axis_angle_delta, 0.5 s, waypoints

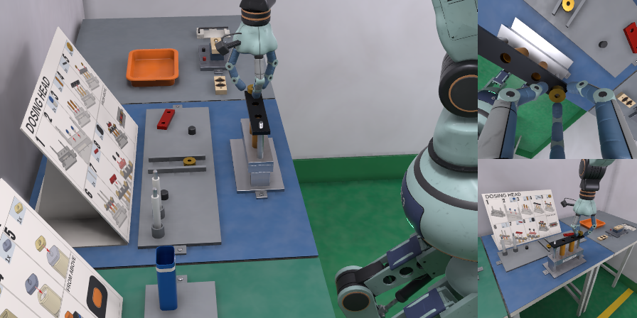R 377 -136 153, 1 0 -100, 15 -99 0, 35, tips 0 -26 147, 23 13 147, -22 13 146. Camera 457 1102 811, -3 -82 -56, -100 3 1

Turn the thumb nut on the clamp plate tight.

position: -0.1 0.0 0.0; rotation: -0.01 0.00 1.00 64.0; gripper: 3.5; index: 0.0 0.1 0.0; middle: 0.0 0.0 0.0
